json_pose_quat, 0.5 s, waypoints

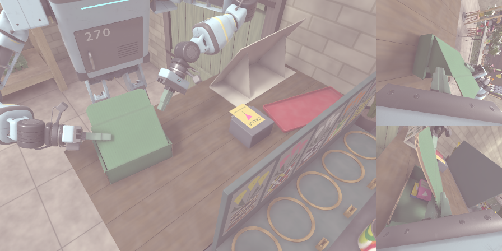R 472 -162 137, 30 91 -30, 64 4 76, 8. L 441 44 149, 34 -67 -65, 0 -70 72, 0. Base. Camera 1048 -187 736, -60 33 -73, 49 87 0
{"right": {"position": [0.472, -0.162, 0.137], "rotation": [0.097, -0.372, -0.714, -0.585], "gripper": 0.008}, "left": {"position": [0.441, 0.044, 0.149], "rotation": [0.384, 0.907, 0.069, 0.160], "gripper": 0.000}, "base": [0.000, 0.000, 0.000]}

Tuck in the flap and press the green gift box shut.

{"right": {"position": [0.466, -0.162, 0.129], "rotation": [0.068, -0.349, -0.718, -0.598], "gripper": 0.000}, "left": {"position": [0.416, 0.002, 0.225], "rotation": [0.298, 0.946, 0.045, 0.120]}}
